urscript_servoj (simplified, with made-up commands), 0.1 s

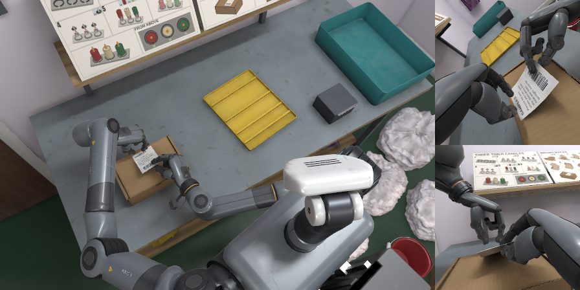R joints 9 12 -61 89 -74 -64 141, 521 68 124, 77 39 -50, 62 -60 50, 0, tips 17 40 123, 24 51 124, 6 44 66, -13 43 58. L joints 49 35 -40 77 88 -79 -61, 606 85 122, 1 -1 -100, 13 99 -1, 7, tips 17 -30 124, 25 -63 125, 6 -44 75, -13 -40 67. Torso joints 657. Base. Camera 59 226 1189, 32 -30 -90, -64 -76 3
right: servoj([0.1626, 0.2018, -1.0639, 1.5465, -1.2868, -1.1207, 2.4599])
right: rq_move(255)
right: set_thumb([0.017, 0.040, 0.123])
right: set_index([0.024, 0.051, 0.124])
right: set_middle([0.006, 0.044, 0.066])
right: set_ring([-0.013, 0.043, 0.058])
left: servoj([0.8574, 0.6022, -0.6923, 1.3512, 1.5413, -1.3761, -1.0666])
left: rq_move(235)
left: set_thumb([0.017, -0.030, 0.124])
left: set_index([0.025, -0.063, 0.125])
left: set_middle([0.006, -0.044, 0.075])
left: set_ring([-0.013, -0.040, 0.067])
set_torso([0.657])
set_base([0.000, 0.000, 0.0000])

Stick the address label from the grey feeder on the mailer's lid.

right: servoj([0.1426, 0.1933, -1.0594, 1.5585, -1.2452, -1.1144, 2.4221])
right: set_thumb([0.020, 0.044, 0.121])
right: set_index([0.023, 0.046, 0.122])
right: set_middle([0.006, 0.045, 0.065])
right: set_ring([-0.014, 0.043, 0.058])
left: servoj([0.8402, 0.5936, -0.7283, 1.3501, 1.5352, -1.3299, -1.0741])
left: rq_move(234)
left: set_thumb([0.016, -0.029, 0.124])
left: set_index([0.025, -0.064, 0.125])
set_base([0.000, 0.000, 0.0005])
